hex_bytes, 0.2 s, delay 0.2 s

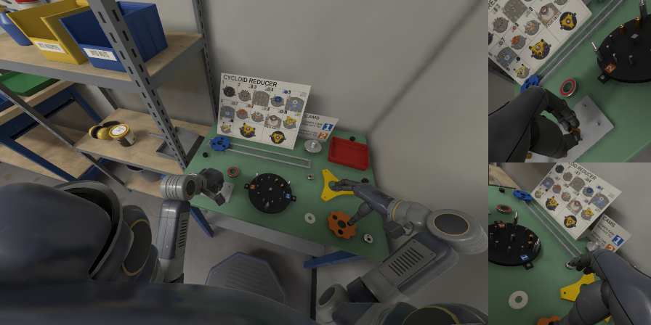R 327 516 206, -23 97 10, -23 -16 96, 96, tips 15 -12 123, 21 106 124, 4 106 125, -13 107 122, -28 104 102. L -109 584 294, -1 100 1, -42 0 -91, 4, tips 16 -37 124, 23 -54 124, 6 -57 125, -10 -41 61, -21 -40 55. Base. Head 16 54. Camera 643, 0 81 59, 100 0 0

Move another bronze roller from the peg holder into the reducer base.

8008008008008008000008008008008008008008008008008008008008008008009C56C27977FF7F2AC2FFF8017E48018008008007F98197FD8017F47EE7FC7F57EE800800800800800
